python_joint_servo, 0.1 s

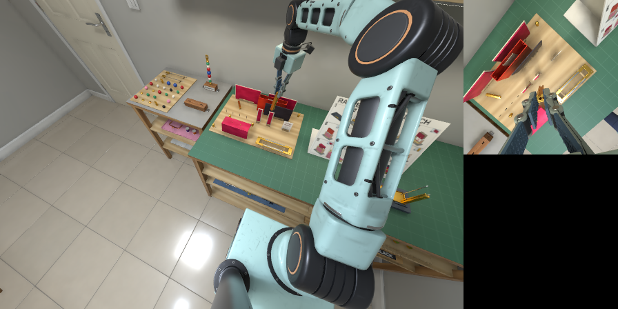R joints -5 45 29 65 -24 71 -115, 627 214 268, 9 0 -100, -53 -85 -5, 13. Torso joints 399. Base. Camera -18 162 720, 48 21 -85, 40 -91 0
arm.servo_j([-0.089, 0.784, 0.505, 1.134, -0.413, 1.233, -2.003])
arm.gripper.move(0.013)
torso.move(0.399)
base.move(0.000, 0.000, 0.000)

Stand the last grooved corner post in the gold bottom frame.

arm.servo_j([0.020, 0.696, 0.469, 1.269, -0.345, 1.193, -1.869])
arm.gripper.move(0.000)
